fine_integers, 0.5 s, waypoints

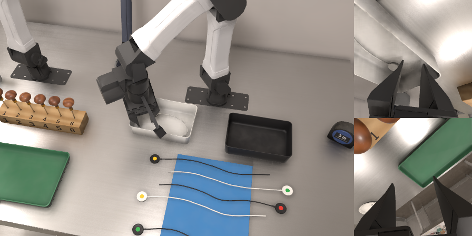R 341 -314 116, 36 17 -92, 38 87 31, 75. L 214 104 34, -21 -10 -97, 50 -87 -2, 36. Camera 748 304 814, -58 -11 -81, -18 98 -1
34130,-31365,11590,6286,27303,3530,7500,21367,10366,3365,29756,8039,-3610,3616

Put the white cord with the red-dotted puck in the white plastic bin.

34130,-31345,11585,6276,27308,3532,7500,20661,10933,8415,29115,9478,-3433,3611
